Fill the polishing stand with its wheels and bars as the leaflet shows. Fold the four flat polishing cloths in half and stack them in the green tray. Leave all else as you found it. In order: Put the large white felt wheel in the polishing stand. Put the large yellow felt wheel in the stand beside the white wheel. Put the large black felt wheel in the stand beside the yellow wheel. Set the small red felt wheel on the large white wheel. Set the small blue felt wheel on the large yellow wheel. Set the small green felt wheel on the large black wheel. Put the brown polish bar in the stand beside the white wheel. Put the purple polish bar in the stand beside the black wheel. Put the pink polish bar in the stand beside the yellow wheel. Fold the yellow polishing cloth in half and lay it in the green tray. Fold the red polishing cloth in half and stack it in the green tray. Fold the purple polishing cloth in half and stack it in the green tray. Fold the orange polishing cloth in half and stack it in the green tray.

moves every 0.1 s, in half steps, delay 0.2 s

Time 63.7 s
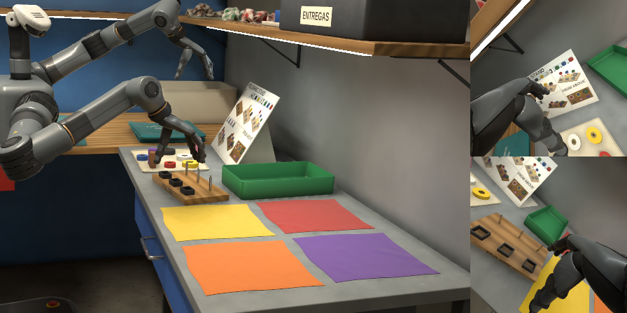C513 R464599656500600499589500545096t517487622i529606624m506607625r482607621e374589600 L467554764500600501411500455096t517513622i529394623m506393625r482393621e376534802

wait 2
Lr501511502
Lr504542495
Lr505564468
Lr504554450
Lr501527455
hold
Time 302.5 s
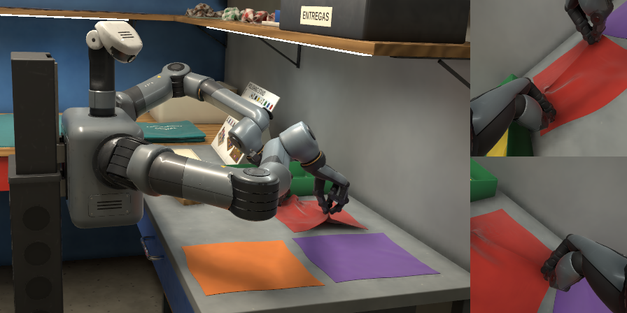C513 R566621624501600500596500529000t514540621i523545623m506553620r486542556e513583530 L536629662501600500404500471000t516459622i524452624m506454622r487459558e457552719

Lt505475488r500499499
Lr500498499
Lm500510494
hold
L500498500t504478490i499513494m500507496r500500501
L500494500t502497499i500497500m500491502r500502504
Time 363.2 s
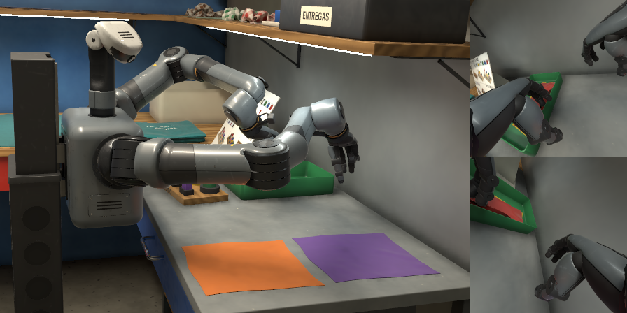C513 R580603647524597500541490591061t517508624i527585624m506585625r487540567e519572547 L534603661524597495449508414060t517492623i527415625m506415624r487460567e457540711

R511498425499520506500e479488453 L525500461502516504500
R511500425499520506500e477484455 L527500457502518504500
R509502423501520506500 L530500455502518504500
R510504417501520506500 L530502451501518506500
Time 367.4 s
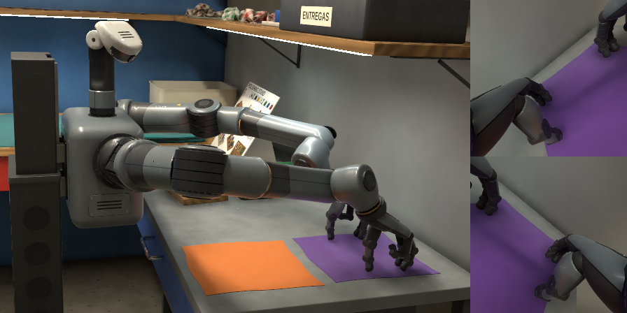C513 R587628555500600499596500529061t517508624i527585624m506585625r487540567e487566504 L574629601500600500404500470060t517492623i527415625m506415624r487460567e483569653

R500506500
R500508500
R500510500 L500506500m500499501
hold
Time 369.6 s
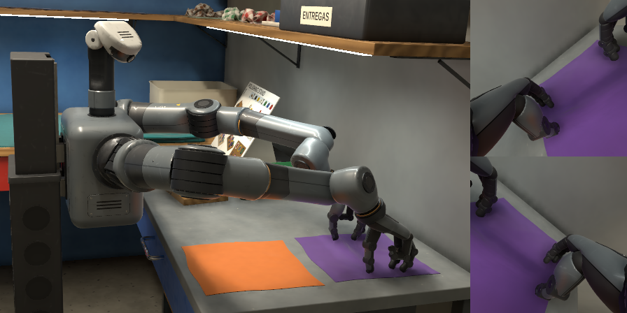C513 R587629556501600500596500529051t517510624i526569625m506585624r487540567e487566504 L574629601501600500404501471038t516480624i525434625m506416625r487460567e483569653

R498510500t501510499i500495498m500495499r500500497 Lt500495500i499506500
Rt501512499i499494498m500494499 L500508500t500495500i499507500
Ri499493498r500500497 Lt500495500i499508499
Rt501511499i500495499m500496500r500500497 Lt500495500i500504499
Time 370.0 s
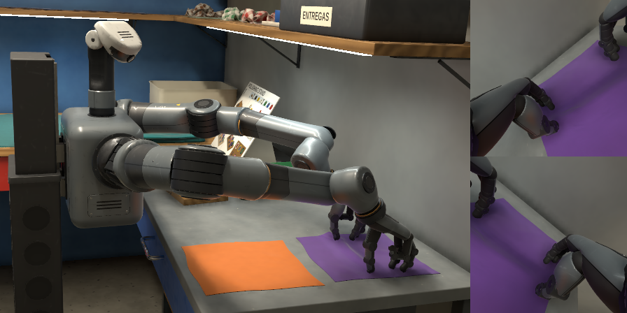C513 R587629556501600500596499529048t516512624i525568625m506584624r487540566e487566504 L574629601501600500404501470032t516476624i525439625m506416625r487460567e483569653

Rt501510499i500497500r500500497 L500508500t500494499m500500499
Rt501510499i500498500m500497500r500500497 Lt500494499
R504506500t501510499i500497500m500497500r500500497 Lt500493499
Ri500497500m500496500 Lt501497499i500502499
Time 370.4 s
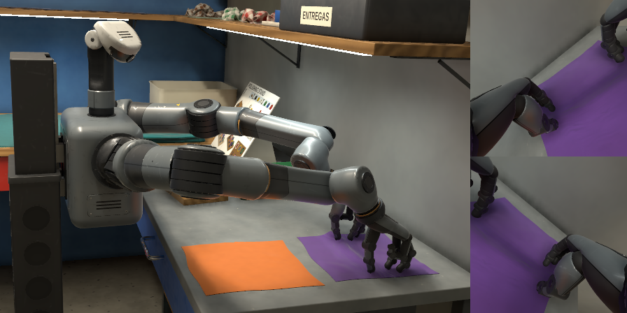C513 R587629555500600499596501529038t517516623i525561623m506579624r487540562e487566504 L574628601501600500404501470027t516473624i524442625m506416625r487460567e483569653

Rt500508499i500497500m500496500r500501497 Lt501493498i500504499m500503500r500500499
R502508500t500507499i500497500m500496500 Lt501489497i499506498m500505500r500500497
Ri500496500m500496500
Rt501507499r500501499 L500508500r500500497
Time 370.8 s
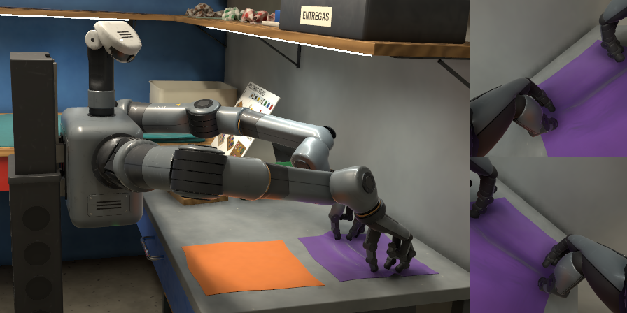C513 R587629555500600499596500529028t517523623i525558624m506575624r487540559e487566504 L574629601500600499404500471024t516471624i524445624m506416624r487460566e483570653

R502508500t501508499i500497499m500497500 Lr500500497
Ri500497499m500497500r500502499 Lm500504500
Rt501508499 Li500503499r500500497
Ri500498500m500497500 Lt501496499r500500497
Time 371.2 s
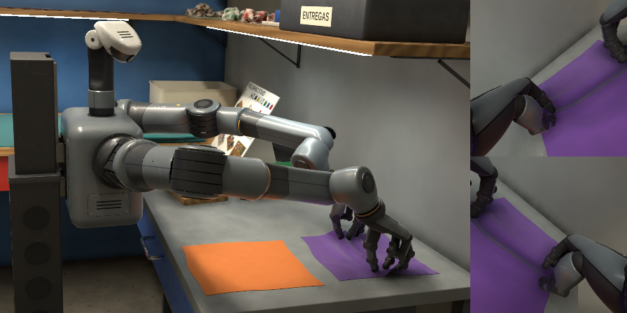C513 R587629555500600499596500529023t517524623i524555623m506572624r487542557e487566504 L574629601501600500404501470015t517464622i524447624m506418624r487460563e483570653

Rt501508499i500498500
Rt501508499m500498500 Lt501495499r500499497
Rt501509499i500498500m500497500
Ri500498500 Li500504499
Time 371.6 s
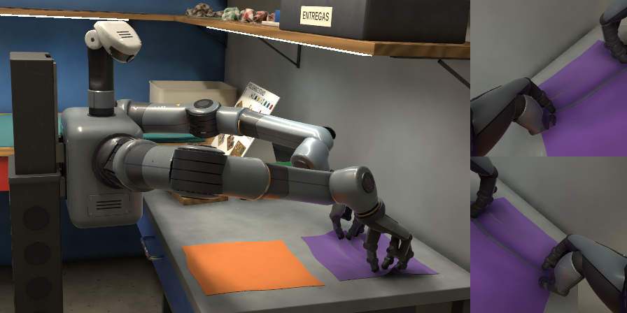C513 R587629555500600499596500529019t517525623i524552623m506570624r486543556e487566504 L574629601501600500404501470015t517464622i524447624m506418624r487460559e483570653

Rt501509498i500498500m500497499 Lm500504499r500499499
R504508500t501510498i500497500m500497499
Lt501495499r500499499
Li500505499m500502500
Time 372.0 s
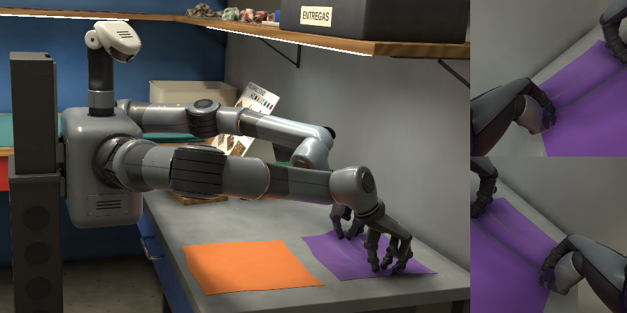C513 R587629555500600499596501529015t517527623i524550623m506567624r486543556e487566504 L574629601501600500404501470014t517463622i524447624m506420624r487458557e483570653

Ri500498500m500498500 Lt501494498
Rt500508499 Lm500502500
Rm500498500 Li500505498
Rt500509498i500498499 L502508500
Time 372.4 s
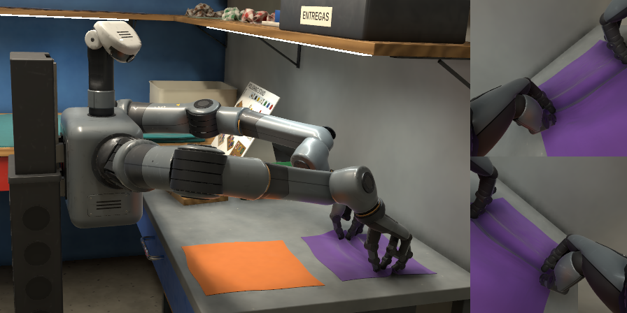C513 R587629555500600499596500529011t517530623i524548623m506565623r486543556e487566504 L574629601501600499404501470012t517463622i524448624m506422624r486457556e483570653

Rt501510498i500497500m500497500
hold
hold
Rt501506498i500498499m500498499
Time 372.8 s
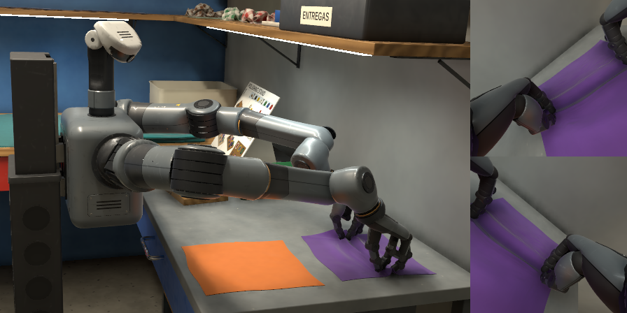C513 R587629556500600499596500529005t517534622i523546623m506564623r486543556e487566504 L574629601501600499404500470010t517463622i524448624m506424624r486457556e483570653

Rt501507498i500497499
hold
Rm500498500
hold
R502508498
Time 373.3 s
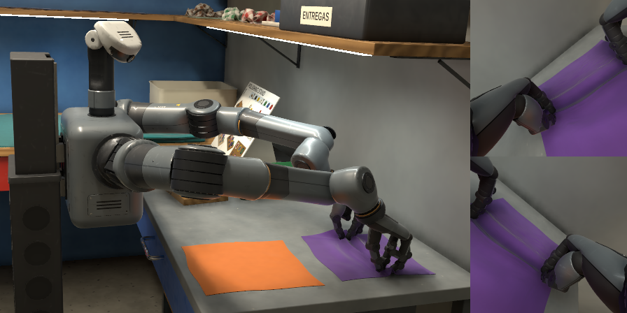C513 R587629556500600499596500529002t517535622i523545623m506561623r486543556e487566504 L574629601501600499404500470010t517463622i524448624m506424624r486457556e483570653

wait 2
Rt502515495i499493497m500495498r500499501 Lt501487496i499509497m500504499r500500501
Rt503525490i499488494m500490496 Lt503477491i499515494m500510498
Rt504528488i499486493m500489495 Lt503474488i499517493m500511497
Rt505527488m500491496 Lt504475488i499517492m500509497
L500504500i499517493m500506499
Rt506525489
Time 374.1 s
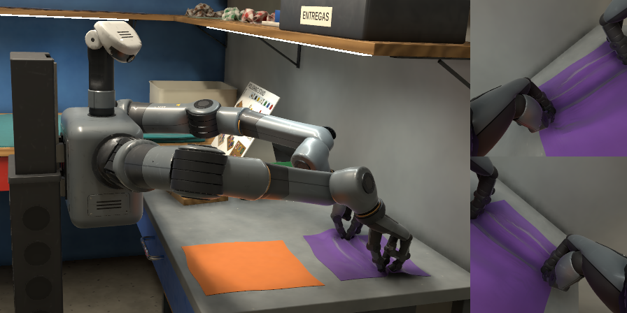C513 R587629556500600499596500529000t515539621i523546623m506555621r486542557e487566504 L574629601501600499404500470000t516455620i524450624m506432622r486457557e483570653

Rt506525488m500493497r500501499 Lt506480490i498518492r500500499
Rt506526488 L502506500t506478490i498519491m500502500
Lm500502499
Lm500502499
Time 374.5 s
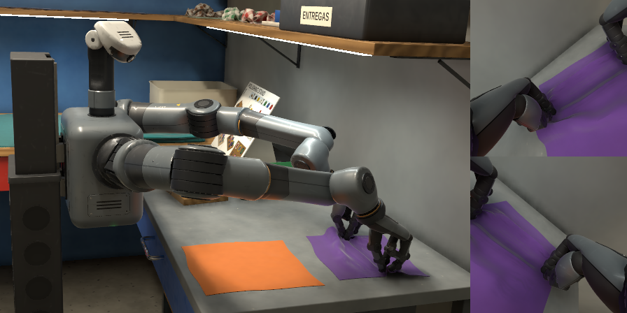C513 R587629556500600499596500529000t514540621i523546623m506554621r486542557e487566504 L574629601501600499404500470000t514453620i524450625m506437621r486457557e483569653

Rm500492497 Lm500503499
Lt508482491
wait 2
Lm500504499
hold
Le501514506
R500504500 L500502498t508482490
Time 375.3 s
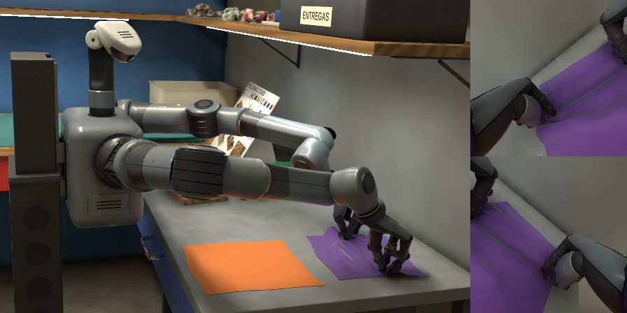C513 R587629556500600499596500529000t514540622i523546623m506554621r486543556e487566504 L574629601501600499404500470000t513448619i523453624m506437621r486457556e483570653

R500500500 L500498498502502502500
R500494502502500500500 L500494496
R500486504 L500486496
R500480504 L500480496
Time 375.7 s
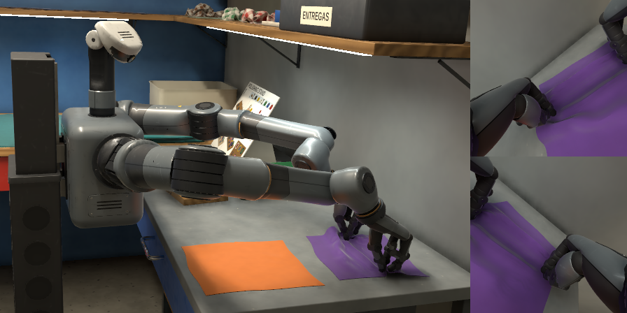C513 R587629556500600499596500529000t514540622i523546623m506554621r486543556e487566504 L574629601500600500404500471000t513448619i523453624m506438621r486457556e483571653

R498476504 L500478496
R498476504 L500480496t504508505i500499500m500498503r500502511
L500488500t504507505m500499503
Lt504506504i500499500m500500502
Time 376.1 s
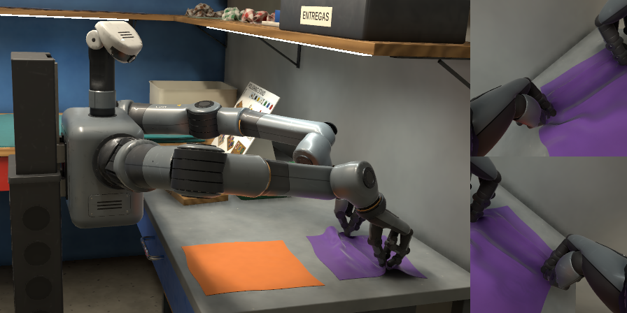C513 R587626556500600500596500529000t514540622i523546623m506554621r486543556e486565504 L574625600500600500404500471000t513448619i523453624m506438621r486457556e483570651

Lt504506502i500497501m500503501r500500503
L500500500m500504500
L496496500m500504500
L490490499t503506502m500505500
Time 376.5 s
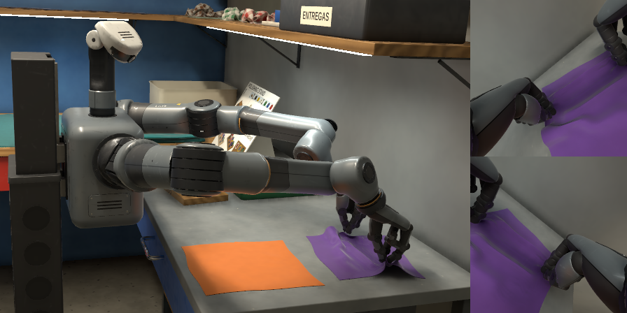C513 R587624557500600500596500529000t514540622i523546623m506554621r486543556e486565504 L575624600500600500404500471000t513451622i524451624m506437624r487460567e483569651

L482484498i500498501m500505500
L470484496t503506502i500497501m500506500
L462488497t503506501m500506499
L458496497t502504500m500506499
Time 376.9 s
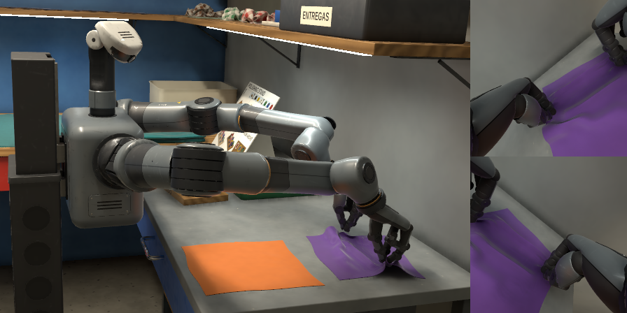C513 R587624557500600500596500529000t514540622i523546623m506554621r486543556e486565504 L572622600500600500404500471000t513453622i524450625m506441625r487460567e483567654

R500498500 L458504497t502498499i500500499m500502499r500500499
L460510497500500500500r500500497
L470520498t501496499m500500499
L482532500i500499500r500500497
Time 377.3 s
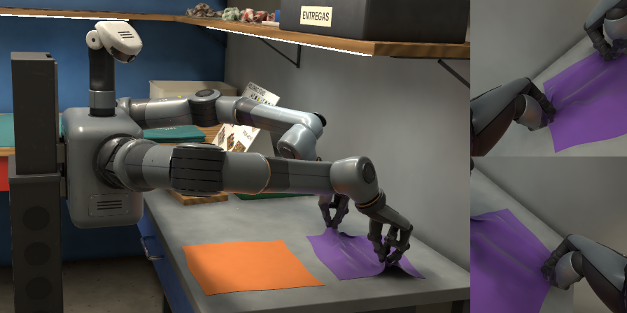C513 R587624557500600500596500529000t514540622i523546623m506554621r486543556e486565504 L565621599500600500404500471000t514459623i524449625m506447625r487460567e484563661

L490534499r500500497
L496526500
L498512500t503491497i500504499m500503498
Lt504480492i499510496m500508496r500499499
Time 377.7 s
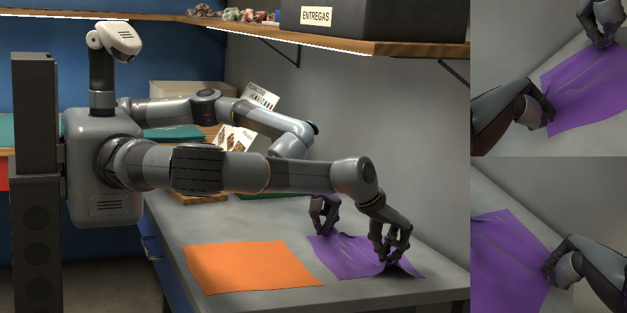C513 R587624557500600500596500529000t514540622i523546623m506554621r486543556e486565504 L559627599500600500404500471000t514459623i524451625m506446624r487460563e484564664

L500500500t506469485i499516493m500513493r500499498
Lm500513493r500500497
Lt507472486r500500497
Li499515493r500499497
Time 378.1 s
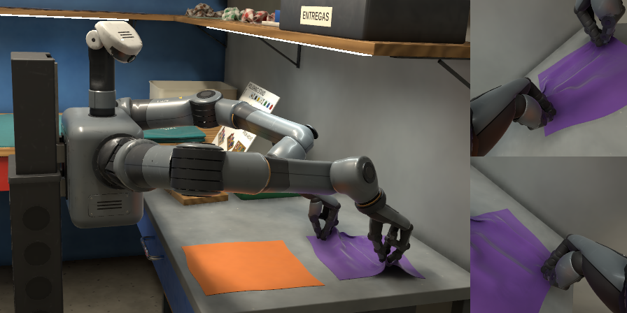C513 R587624557500600500596500529000t514540622i523546623m506554621r486543556e486565504 L559628599500600500404500471000t514456622i524451625m506447624r487459561e484565664

Li499515493
hold
L500502502r500499499
hold
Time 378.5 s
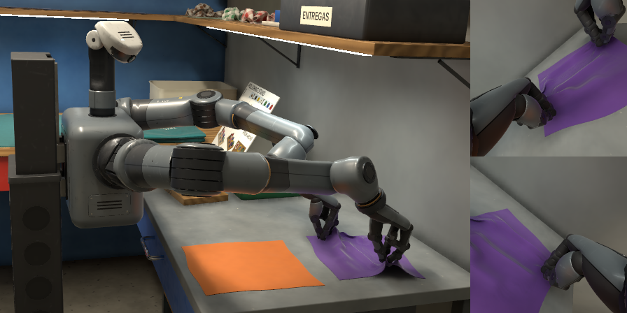C513 R587624557500600500596500529000t514540622i523546623m506554621r486543556e486565504 L559629599500600500404500471000t513454622i523453624m506446624r487458557e484565664

L500502500
L496502498
L489502495
L483502492
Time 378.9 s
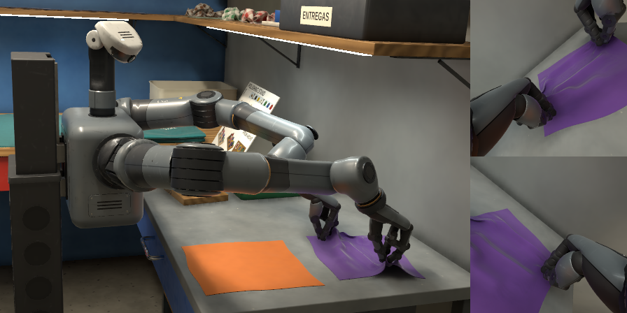C513 R587624557500600500596500529000t514540622i523546623m506554621r486543556e486565504 L559629599500600500404500471000t513454622i523453624m506446624r486457556e484565664

L481502492
L481504492
L479504489
L479504489
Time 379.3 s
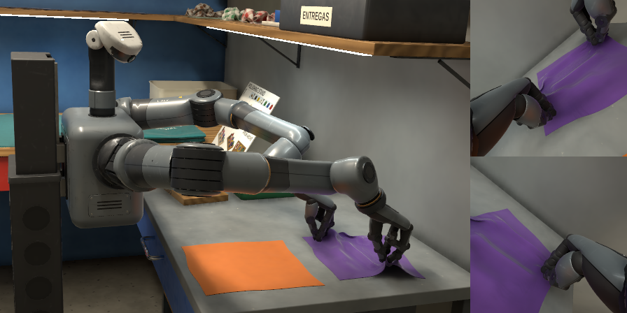C513 R587624557500600500596500529000t514540622i523546623m506554621r486543556e486565504 L556629597500600500404500471000t513454622i523453624m506446624r486457556e484564664

L479504489
L479504489
L477504487
L477504487
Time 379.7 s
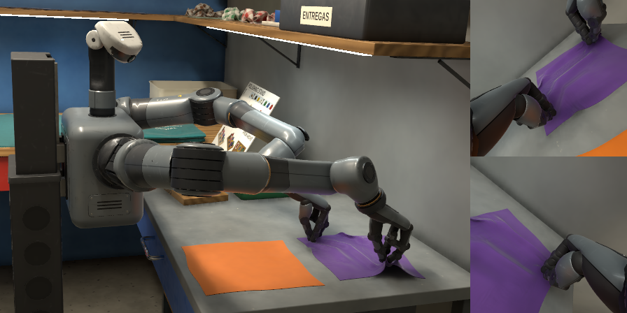C513 R587624557500600500596500529000t514540622i523546623m506554621r486543556e486565504 L552629595501600500404501471000t513454622i523453624m506446624r486457556e484563664

L477504487
L481504490
L487504494
hold
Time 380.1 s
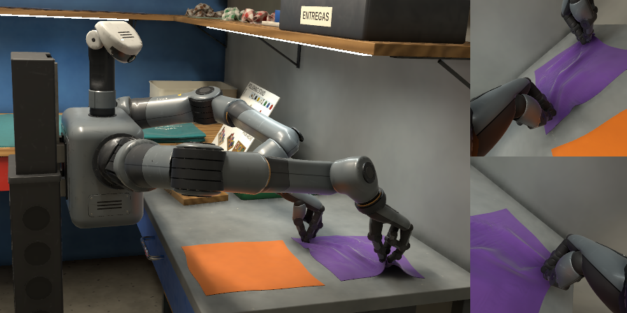C513 R587624557500600500596500529000t514540622i523546623m506554622r486543556e486565504 L548629593501600500404501471000t513454622i523453624m506446624r486457556e483562664

L496504498
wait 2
L500496498t508475487i499513494m500512493
L500492498t505492496i500499500m500499498r500501503
L504484498t503519502i502477502m500486500r500503507
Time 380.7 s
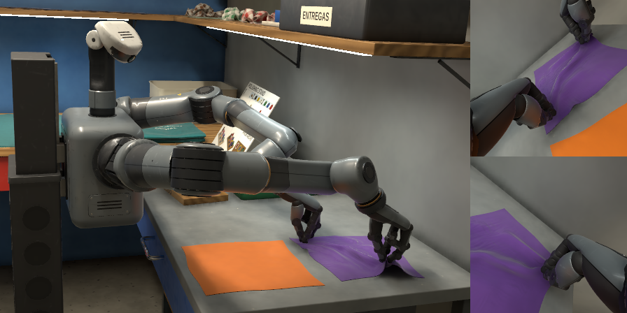C513 R587624557500600500596500529000t514540622i523546623m506554622r486543556e486565504 L547629593501600500404501471000t513454622i523453624m506446624r486457556e483562664

L508476501t502531503i503466501m500473501r500501507
L514476502t500534502i503470500m500477502r500501506
L520482504t501524501m500482501r500500505
L526490505t501512499i501493499r500501503
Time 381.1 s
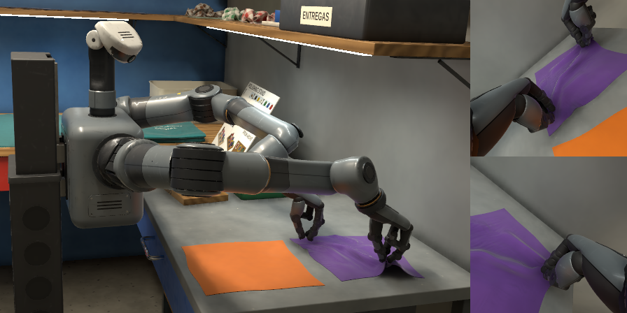C513 R587624556500600500596500529000t514540622i523546623m506554622r486543556e486565504 L548626593500600500404500471016t516467623i525435626m506434624r487459562e483561664

L528494505
L526498505502502498500
L526498505
L528498505502502498500
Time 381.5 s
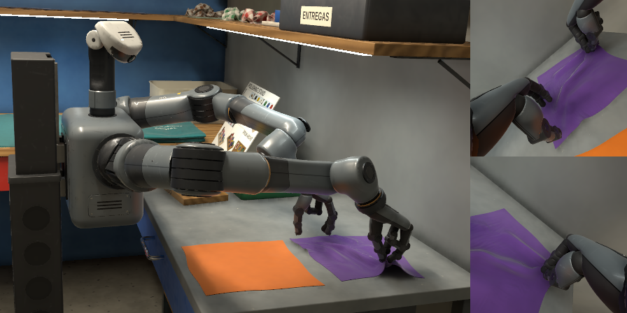C513 R587624556500600500596500529000t514540622i523546623m506554622r486543556e486565504 L553623593500600500404500471056t516489624i527417625m506417625r487460567e483561662

L527498507502502498500
L527498507
L527498507500502498500
L528500505500502498500
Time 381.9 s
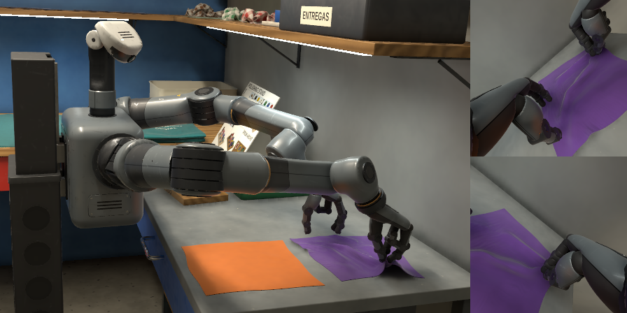C513 R587624556500600500596500529000t514540622i523546623m506554622r486543556e486565504 L559623595501600502404501473058t516490623i527416625m506416625r487460567e483562660

L528502505
L528504505
L526504505
L524508505
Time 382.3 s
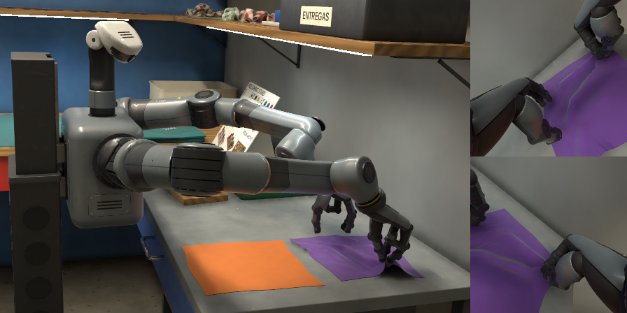C513 R587624557500600500596500529000t514540622i523546623m506554622r486543556e486565504 L565623597502600503404502474058t516490623i527416625m506416625r487460567e483564657

L522514505
L516518504
L508520503
L504516502
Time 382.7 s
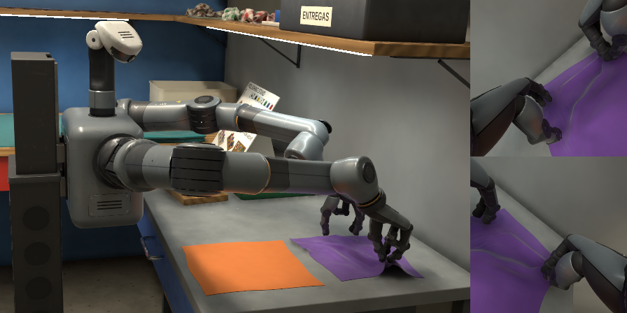C513 R587624557500600500596500529000t514540622i523546623m506554622r486543556e486565504 L570624597502600503404502474058t516490623i527416625m506416625r487460567e483567653

L502510500
hold
L498502500
hold
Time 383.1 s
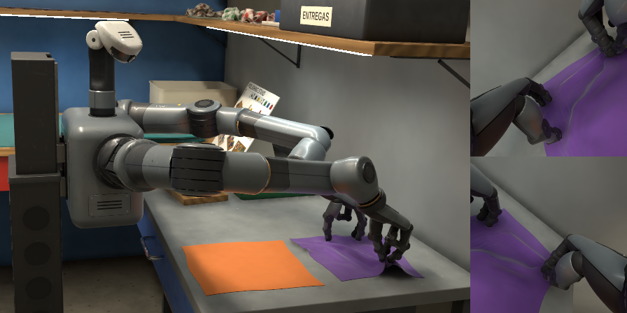C513 R587624557500600500596500529000t514540622i523546623m506554622r486543556e486565504 L572628598502600503404502474058t516490623i527416625m506416625r487460567e483570652

hold
hold
L500502500
L500504500
L500506500
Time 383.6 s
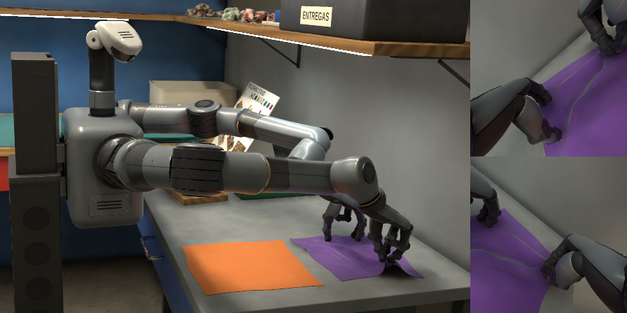C513 R587624557500600500596500529000t514540622i523546623m506554622r486543556e486565504 L572628598502600503404503474058t516490623i527416625m506416625r487460567e483570652

L500506500
hold
Lt501500501
hold
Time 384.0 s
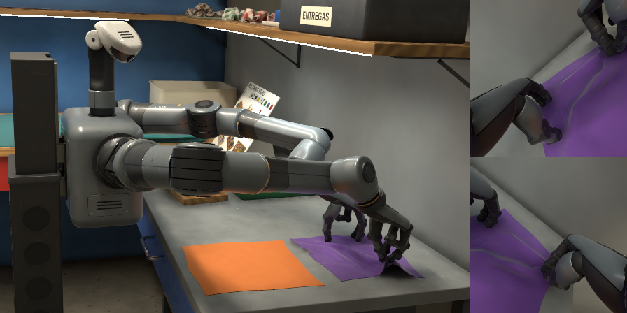C513 R587624556500600500596500529000t514540622i523546623m506554622r486543556e486565504 L572629598502600502404502474058t516491623i527416625m506416625r487460567e483570652

hold
L500508500t501500500
hold
L500506500t500498500i500501500m500502500
Lt500493500i500503500m500504500r500500498
Lt500490500i500505500m500506499r500500497
Lt501492499i500503499m500504499
Lt501494500r500500497
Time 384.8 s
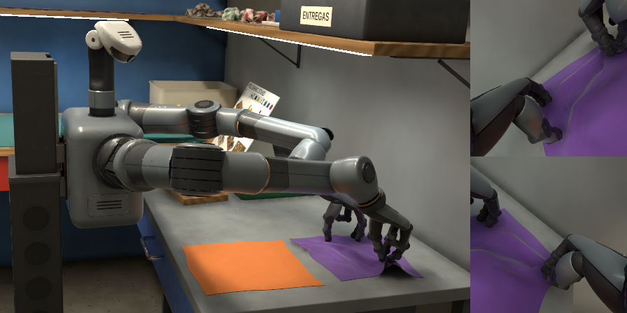C513 R587624557500600500596500529000t514540622i523546623m506554622r486543556e486565504 L572629598501600502404502474057t517491624i527417625m506418625r487460566e483570652

Li500501500m500501500r500500497
Lt501496500
L502506500t500497500r500499499
Lr500499501
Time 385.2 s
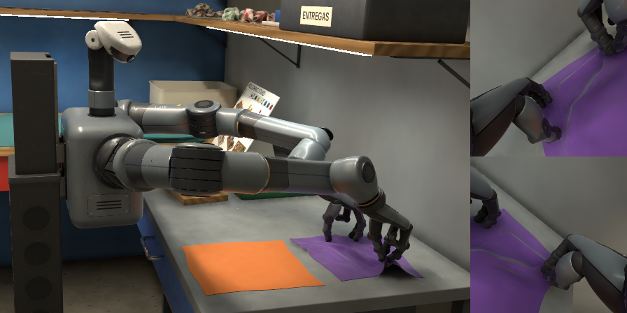C513 R587624556500600500596500529000t514540622i523546623m506554622r486543556e486565504 L572629598501600502404502474051t516488624i527420624m506422624r487460562e483570652

Lr500500502
hold
L502506500502500500500t501498500r500500502
L502506500500500502500r500500502
hold
Li500499500
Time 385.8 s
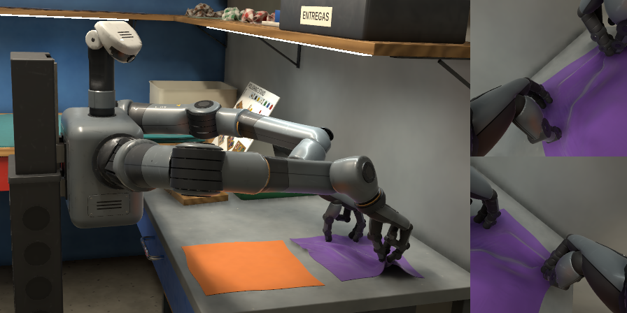C513 R587624557500600500596500529000t514540622i523546623m506554622r486543556e486565504 L572629598501600503404502474051t516489624i526421625m506422624r487459563e483570652

hold
hold
Lr500500501
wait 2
Lt501495500i500501500m500501500
Lt501484498i500506499m500506499r500500498
Lt502472495i499512498m500511497r500500497
Lt503465491i499517497m500515496
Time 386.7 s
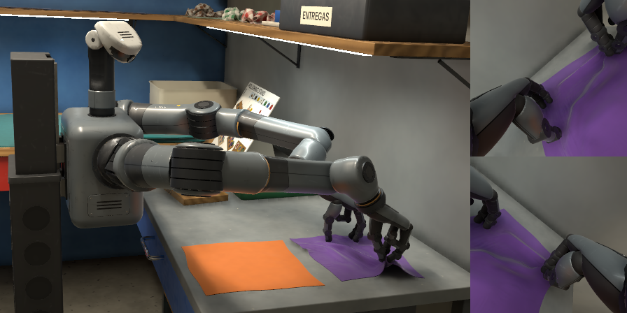C513 R587624557500600500596500529000t514540622i523546623m506554622r486543556e486565504 L572629598500600502404501474050t516489624i526421625m506423624r487459566e483570652

L502506502t503471491i499515497m500514496r500500497
Lt502482494i499514498m500512498r500500497
Li499512498m500509499
L498504500t500494499i499510498m500507499r500500497
